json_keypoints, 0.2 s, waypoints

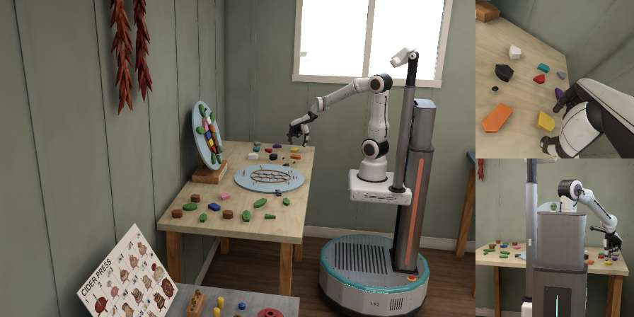R 502 -241 59, 0 0 -100, 95 -31 0, 40, tips 22 24 177, 22 109 178, 9 62 105, -14 57 94, -30 56 85. Base. Camera 314 2677 1032, 18 -92 -35, -98 -19 1
{"arm": {"points": [502.9, -241.2, 179.1, 474.1, -231.7, 59.2, 530.8, -250.4, 58.9], "thumb": [21.7, 24.2, 176.7], "index": [21.8, 108.5, 177.9], "middle": [8.9, 61.9, 105.4], "ring": [-14.1, 56.9, 93.9], "little": [-30.0, 55.9, 84.8]}, "base": [0.0, 0.0, 0.000]}

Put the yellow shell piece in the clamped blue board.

{"arm": {"points": [507.1, -241.5, 172.8, 480.9, -232.7, 52.9, 532.5, -249.8, 52.7], "thumb": [21.7, 30.2, 176.7], "index": [21.8, 104.5, 177.9], "middle": [8.9, 61.9, 106.1], "ring": [-13.5, 56.9, 94.0], "little": [-30.2, 56.1, 84.8]}, "base": [0.0, 0.1, 0.000]}
